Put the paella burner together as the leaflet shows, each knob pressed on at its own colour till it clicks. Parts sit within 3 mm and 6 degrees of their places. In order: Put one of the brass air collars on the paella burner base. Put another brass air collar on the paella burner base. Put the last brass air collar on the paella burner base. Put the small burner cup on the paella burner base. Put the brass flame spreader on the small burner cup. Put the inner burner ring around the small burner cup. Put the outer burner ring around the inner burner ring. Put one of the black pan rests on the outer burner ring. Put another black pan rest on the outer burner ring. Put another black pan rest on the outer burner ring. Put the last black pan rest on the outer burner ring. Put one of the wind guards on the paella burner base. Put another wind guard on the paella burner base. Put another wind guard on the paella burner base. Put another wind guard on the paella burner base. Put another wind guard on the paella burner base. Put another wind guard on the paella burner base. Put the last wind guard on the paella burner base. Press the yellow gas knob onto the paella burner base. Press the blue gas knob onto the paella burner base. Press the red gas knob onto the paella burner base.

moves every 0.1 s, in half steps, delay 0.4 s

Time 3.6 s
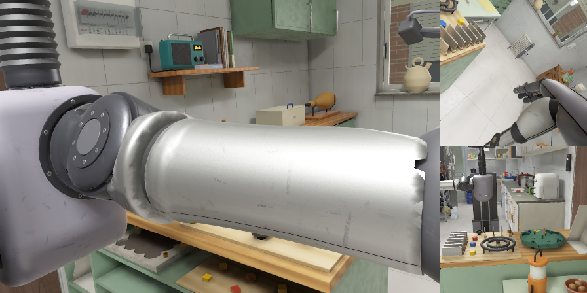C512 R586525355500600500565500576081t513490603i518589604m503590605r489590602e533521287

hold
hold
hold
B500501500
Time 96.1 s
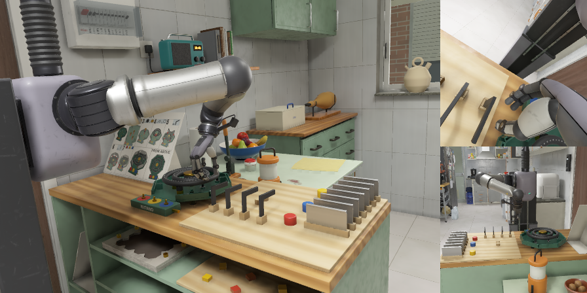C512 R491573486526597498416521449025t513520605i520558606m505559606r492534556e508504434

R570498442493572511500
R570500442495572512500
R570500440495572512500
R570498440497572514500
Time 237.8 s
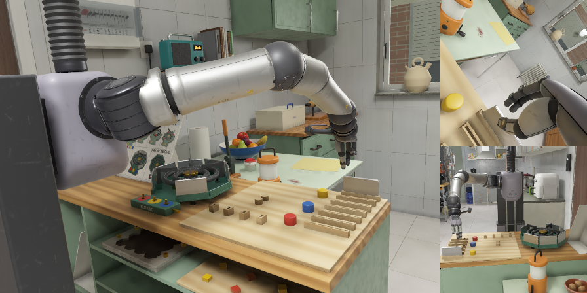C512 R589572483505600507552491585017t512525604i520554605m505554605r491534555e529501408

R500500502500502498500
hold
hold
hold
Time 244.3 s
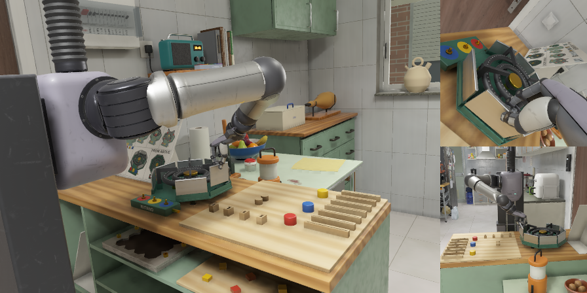C512 R496573510489599499425492565000t513533604i521543605m506544605r491536546e525506428

R500500500
hold
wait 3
R496500502502504500500
R494504501504508498500
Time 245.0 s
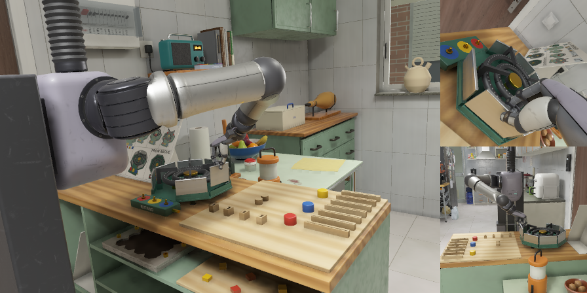C512 R496573510489599499425492565000t513533604i521543605m506544605r491536546e525506428

R492506503504510498500
R492506503504508498500
R494506503502506500500
R496506502
R498506500500502500500
R498504500
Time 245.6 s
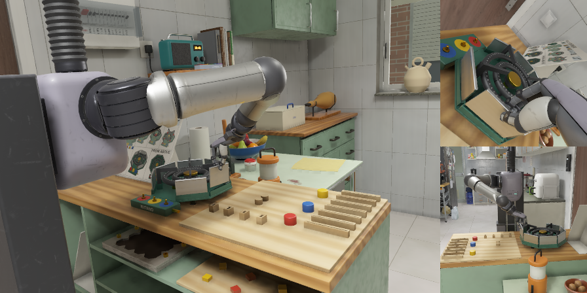C512 R496574510489599501427491568000t513533604i521543605m506544605r491536546e525506427

R498506500
R498506502
R500506502
R500504504
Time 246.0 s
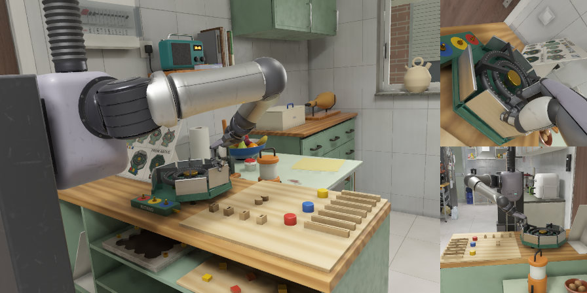C512 R495575511489599502429491570000t513533604i521543605m506544605r491536546e525506427

R498504502504500496500
R494506497507500495500
R494508495509500493500
R494508495507500495500
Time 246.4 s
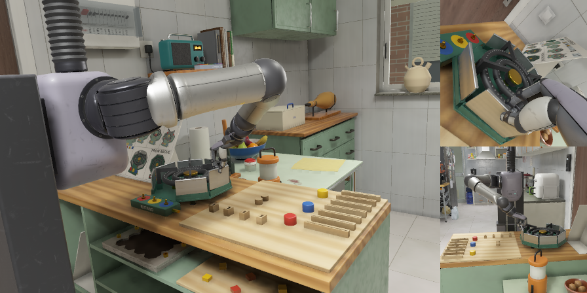C512 R495577511489599502429491570000t513533604i521543605m506544605r491536546e525507428

R496510498505500494500
R496512498504500496500
R496512498
R496510498
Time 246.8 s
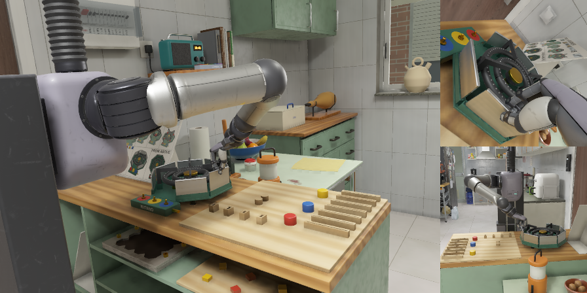C512 R495578511491600505429490569000t513533604i521543605m506544605r491536546e525507427

R498506500
hold
hold
R498502500t503514494i497493497m499494497
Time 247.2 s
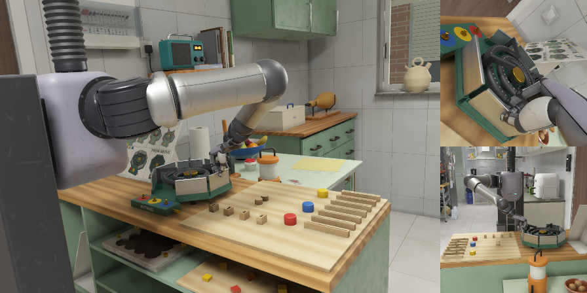C512 R495580511494599508428490569000t513533604i521543605m506544605r491536546e525508426

R498500500t501505498i499498499m499498499
Rt500499500i500501500m500501500
R498498500t500498500i501502500m500502500
R498492500t500497500i500503500m501503500
R498486500t500496500i500504500m500504500
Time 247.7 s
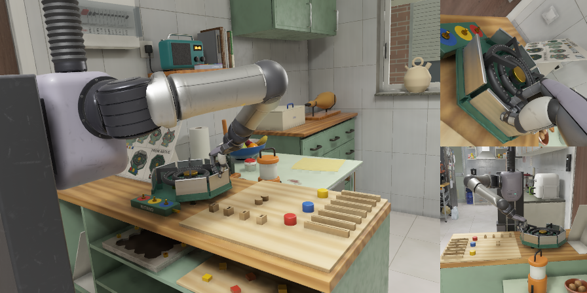C512 R495580510494599508428490569000t513533604i520543605m506545605r491536546e525508426

R502472498500502500500t500488500i500513500m500512500r500499504
R512462497498506500500t500481500i501520500m499519500r500499505
R541460490498516498500t500484500i500518500m499517500r500500506
R572464483496526498500i499511500r500499505
R603470473496536498500r500499504
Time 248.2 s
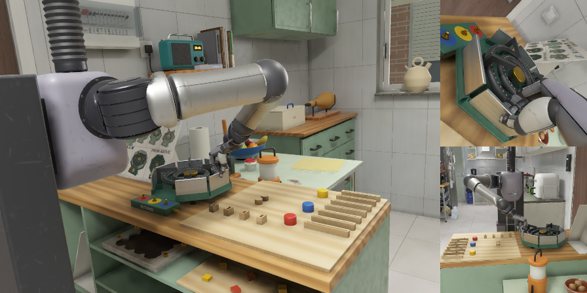C512 R495580510494599508428490569005t513529604i521547605m507548605r491536546e525507426

R623476469496544498500
R634482466496548498500e511486443
R636486466496550498500e510494453
R638492465494550497500
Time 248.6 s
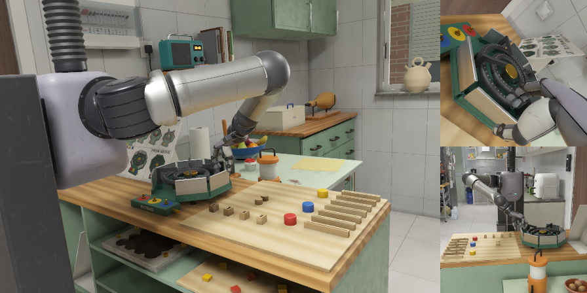C512 R501574509495600508434491575041t513512604i521566606m506567605r492535553e526503423

R638498465494550497500
R638506465494550499500
R638514467494548499500
R636526466494548499500
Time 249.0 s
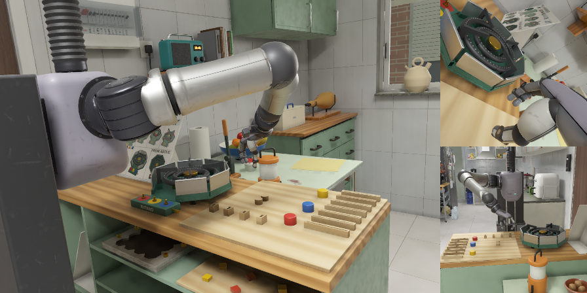C512 R523571504498600506456493589044t513511604i520567606m505568605r492534555e528500414

R632538468494546497500
R619554469496544498500
R603564473496538500500
R572566481498526500500
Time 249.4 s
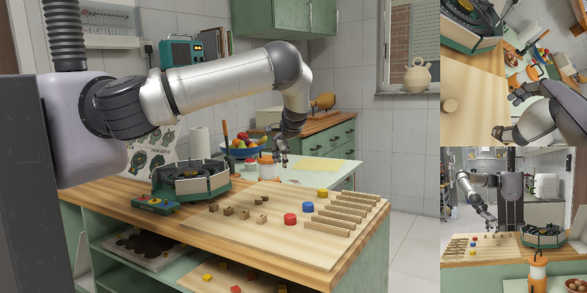C512 R547571498499600503483497599044t513511604i520567606m505568605r492534555e529501410

R543556490498516498500
R518538496
hold
hold
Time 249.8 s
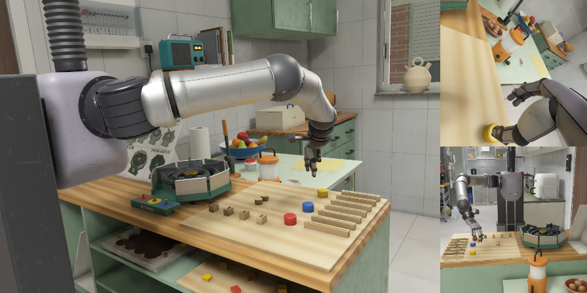C512 R568579493500600500509500600044t513511604i520567606m505568605r492534555e529507413

hold
R498498500500500500500
hold
hold
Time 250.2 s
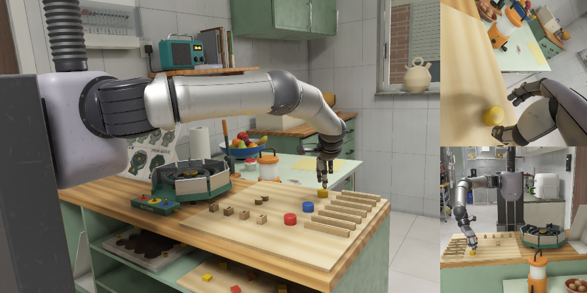C512 R574587492500600499516501599044t513511604i520567606m505568605r492534555e529513416

hold
hold
hold
R496496502
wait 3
R494504499
R492512497
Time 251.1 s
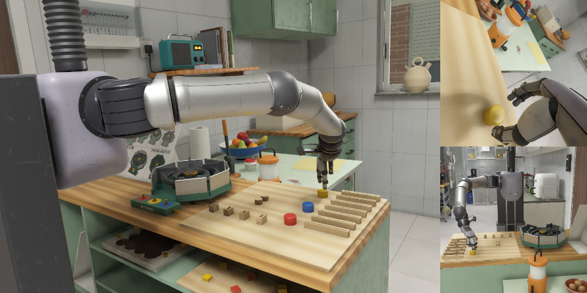C512 R574587492500600500516500599044t513511604i520567606m505568605r492534555e529514416

R492524497
R494532497
R496532500
R498528500
R498516500
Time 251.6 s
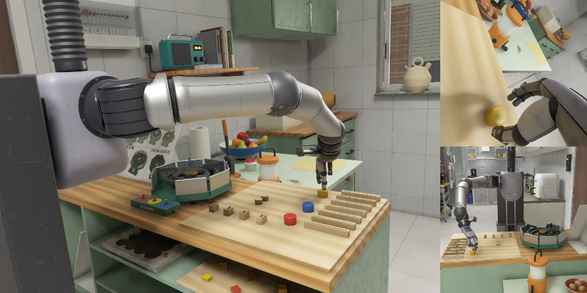C512 R573589492500600500516500599044t513511604i520567606m505568605r492534555e529514416

R498506500
hold
hold
Rt500505500i500495500m500496500
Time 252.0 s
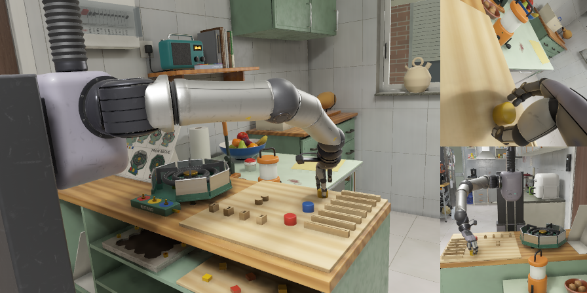C512 R573594491500600499516501599044t513511604i520567606m505568605r492534555e529517417

Rt500512500i500488500m500488500
Rt500512500i500488500m500488500
Rt500504500i500497500m500498500
Rt501517495i499492497m499494497r500500499
Rt503532487i498485494m499487493r500500498
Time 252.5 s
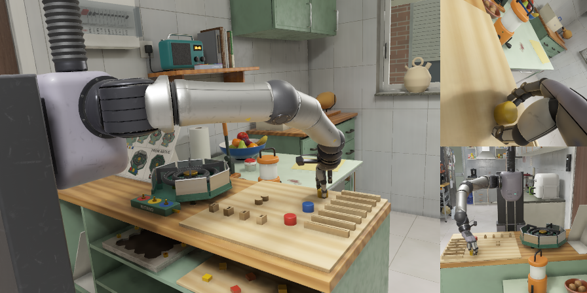C512 R573595492500600500516500599040t513513604i520565606m505566605r492534555e529518418

R496494500t505539481i497480492m499481491
R494478499t505536482r500500498
R488454501502496500500t505536482i497479493m500480492r500500498
R468424501502486500500t504536482r500500498
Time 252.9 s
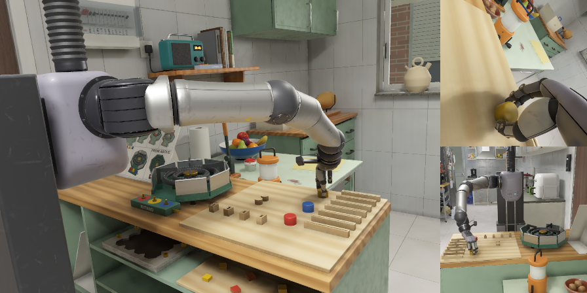C512 R573595491500600500516500599025t513521604i520558605m505559605r492534555e529518418

R442406503500474500500i498479492r500500498
R409402504500460500500e504434452
R383410507500448500500t504534484i497482493m498481492r500500498e500444452
R365424508500440500500t504532485i496484494m498483492r500500498
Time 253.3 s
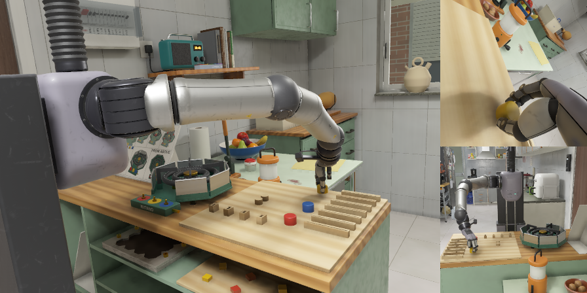C512 R572591492500600500515500599022t513523604i520557605m505558604r492534552e529516417

R355438509500434500500t504530487i496485495m499484493
R349454508498430500500t504529488i497485495r500501498
R344466510498428500500m500485494
R342476512500428500500
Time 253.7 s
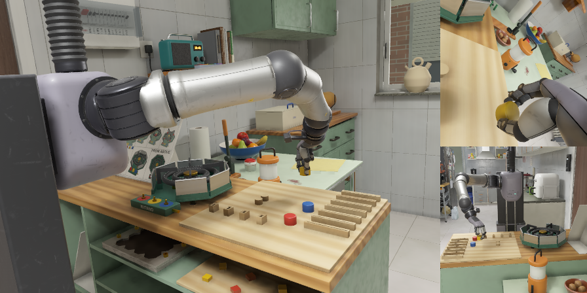C512 R557575492500600500492500600022t512523604i521556605m505558605r492534550e530505409

R342484512500428500500
R342492510500428500500t503528488r500501499
R342496510498428502500
R342498510498428502500t504530487m500484493e488506561
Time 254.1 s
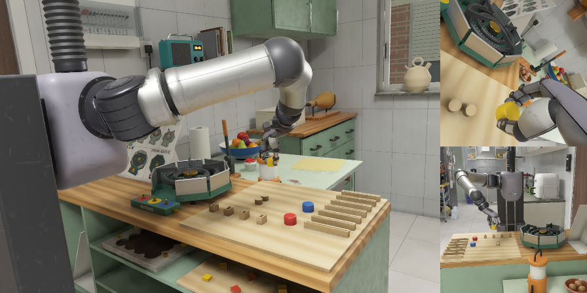C512 R533568494501600500454500589022t513523604i520556605m505558605r492535548e529499406

R342498510500428500500
R342500510500428500500t504531486i497483494m500483493
R342500510500428500500
R342502510500428500500
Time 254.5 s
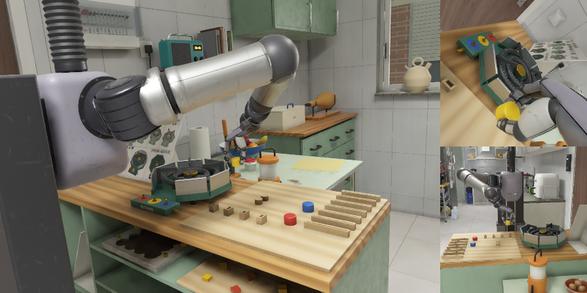C512 R507566495501600500422501562022t513523604i520556605m504558605r492536547e528497412

R342508510500428500500
R346520510500430500500
R351536508500434502500
R369558508500442502500e427552600
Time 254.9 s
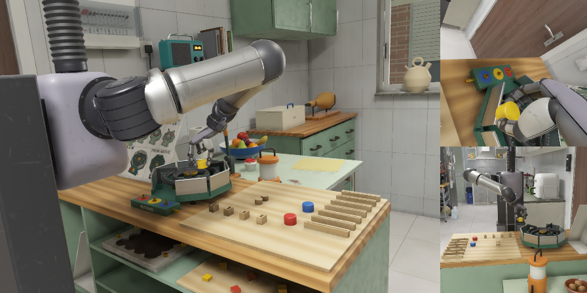C512 R480566497501600500403501524022t513523604i520556605m504558605r492536547e524498425

R391574506500450500500e430562584
R427576503500468500500
R460568500502482500500
R484544501
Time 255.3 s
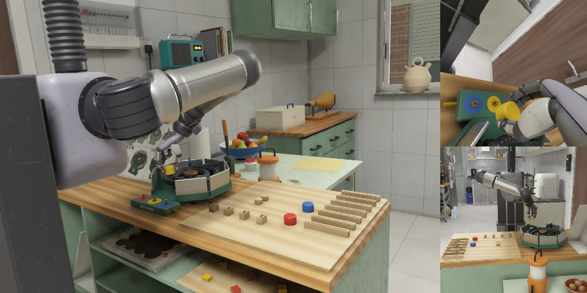C512 R455571498501600501401501484022t513523604i520556605m504558605r492536547e514500443

Rt503532486
R498506500
hold
hold
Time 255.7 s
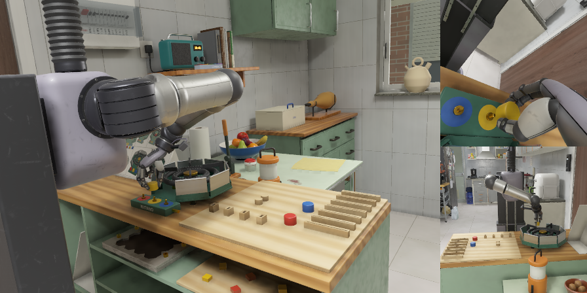C512 R443583499501600501406501466022t513523604i520556605m504558605r492536547e504510454

hold
hold
hold
R500500498
R502500498t502531486
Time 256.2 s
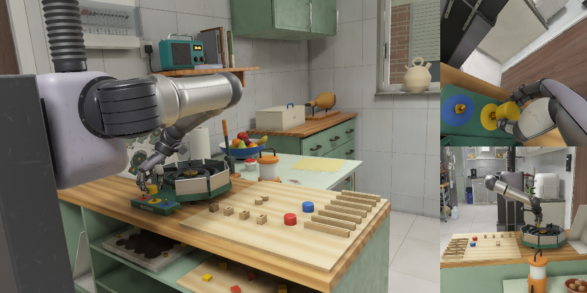C512 R443585499500600501406501465022t513523604i520556605m504558605r492536547e504512455

hold
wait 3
R498500498496500500500
R500502496492500499500
R501506494490500501500
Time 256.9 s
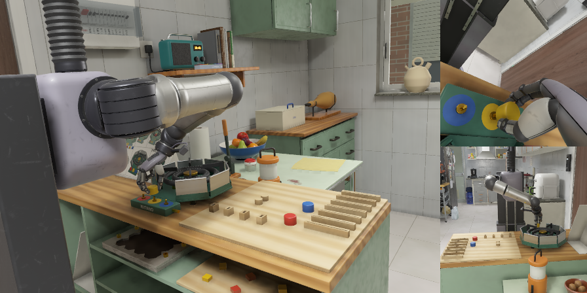C512 R443585499500600501406501465022t512523604i520556605m504558605r492536547e504512455

R500508496
R498510498
R498512500
R498512500
R498512500
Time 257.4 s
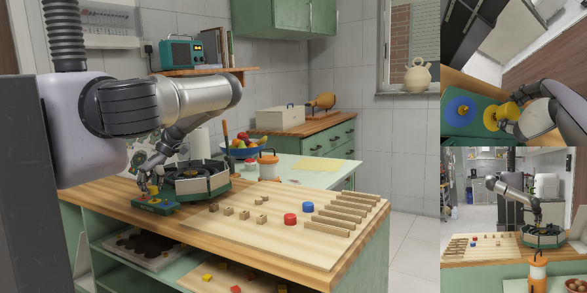C512 R444585498501600498406500465022t512523604i520556605m504558605r492536547e503512455

R500512500
R500512500
R498512500
R498512500
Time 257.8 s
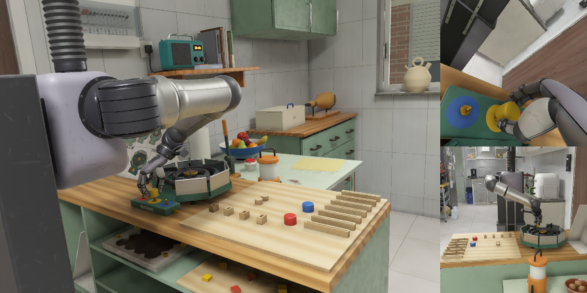C512 R444587498500600496406499465022t512523604i520556605m504558605r492536547e503514456

R498510500
hold
R498498500
hold
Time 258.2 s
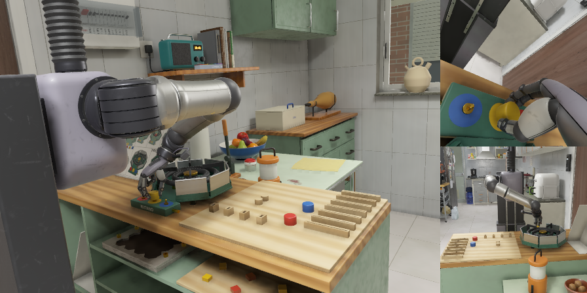C512 R444589498500600496406499465022t512523604i520556605m504558605r492536547e503515456

hold
R498500500
hold
hold
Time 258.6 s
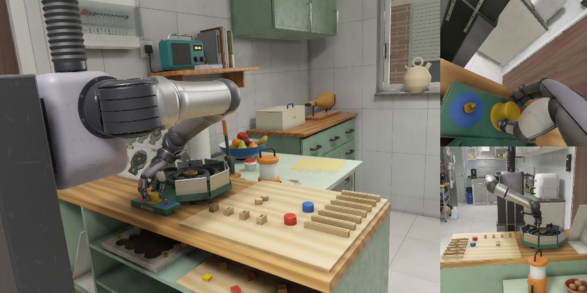C512 R444590498500600496406499465022t512523604i520556605m504558605r492536547e502516456

R498506500
R498512500
R498516500
R498518500
R498520500
R498520500t503533485i498483494
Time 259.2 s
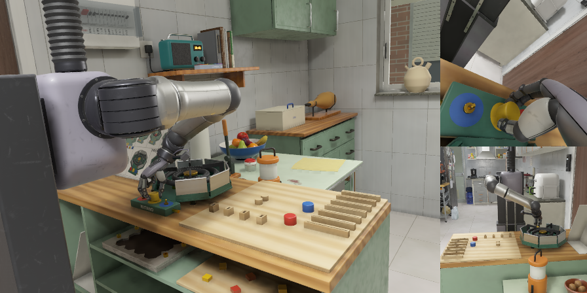C512 R444590498500600496406499465022t512523604i520556605m504558605r492536547e502515456

Rt505535484
Rt505535483i498483494
R498512502
R498504500
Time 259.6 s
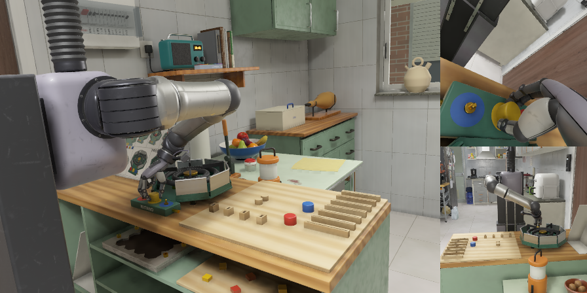C512 R444591498500600497406498465022t512522604i519555605m504557604r492536547e502516456

R498498500
R498494500
R498494500
Rt505534484i497484494
Rt504533485
hold
